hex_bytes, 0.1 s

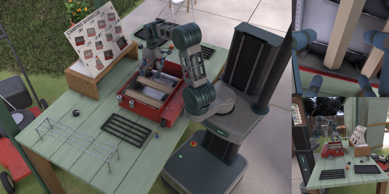R 24 969 1158, 0 100 0, -85 0 -53, 112, tips 0 -66 158, 65 0 158, 0 65 158, -65 0 158. Base. Camera 1167, -1 72 69, 100 1 0

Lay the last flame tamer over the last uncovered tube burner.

73382A7D38047FF67C24F800800800800800800800800800800800800800800800
